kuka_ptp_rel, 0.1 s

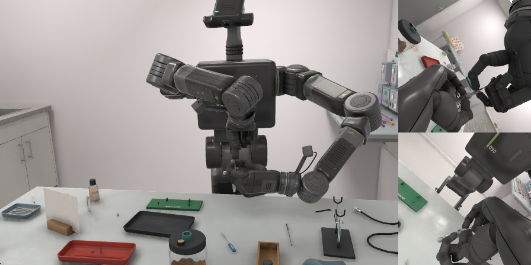R joints 104 1 -114 51 146 -111 -132, 441 -27 195, -8 0 -100, -100 0 8, 0, tips 17 35 107, 19 55 109, 6 43 74, -10 40 66, -22 39 59. L joints 78 27 -114 75 -146 -58 -38, 437 -39 176, -65 -73 21, -75 67 2, 0, tips 18 -36 106, 19 -55 108, 7 -45 62, -11 -43 55, -23 -42 51. Torso joints 370. Base. Camera 1377 -72 502, -97 -5 -24, -4 100 -4

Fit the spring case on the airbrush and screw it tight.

R: PTP_REL {A1 -1.39, A2 3.26, A3 3.82, A4 2.71, A5 -1.24, A6 3.44, A7 7.64}
R: GRIP(0.2)
R: SET_thumb({thumb_x 0.4, thumb_y 2.9, thumb_z -1.6})
R: SET_index({index_x 0.6, index_y -2.2, index_z -1.5})
R: SET_middle({middle_x 0.0, middle_y -0.1, middle_z -1.6})
R: SET_ring({ring_x 0.0, ring_y -0.1, ring_z -2.4})
R: SET_little({little_x 0.4, little_y 0.0, little_z -1.0})
L: PTP_REL {A1 -0.04, A2 -0.03, A3 -0.01, A4 -0.07, A5 0.00, A6 -0.03, A7 -0.01}
